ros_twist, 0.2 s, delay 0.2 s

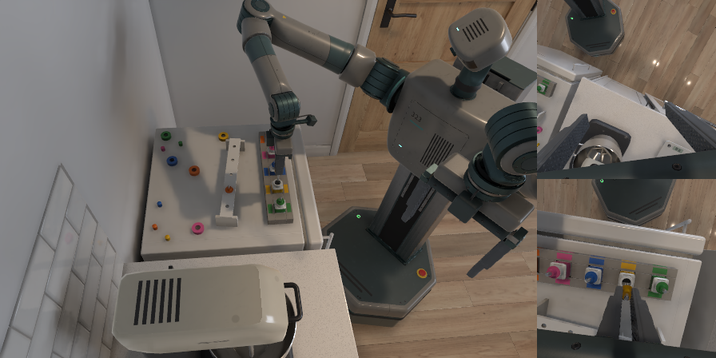R 453 -275 993, 0 0 -100, 56 83 0, 14. L 538 234 1351, 0 0 -100, 0 100 0, 128. Base. Camera 993 278 1940, -41 -45 -79, -77 64 3

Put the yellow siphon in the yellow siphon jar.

right_twist: {linear: {x: 0.002, y: -0.006, z: -0.137}, angular: {x: 0.00, y: 0.00, z: 0.00}}
right_gripper: {position: 0.007}
left_twist: {linear: {x: 0.000, y: 0.000, z: 0.000}, angular: {x: 0.00, y: 0.00, z: 0.00}}
left_gripper: {position: 0.128}
cmd_vel: {linear: {x: 0.000, y: 0.000}, angular: {z: 0.00}}
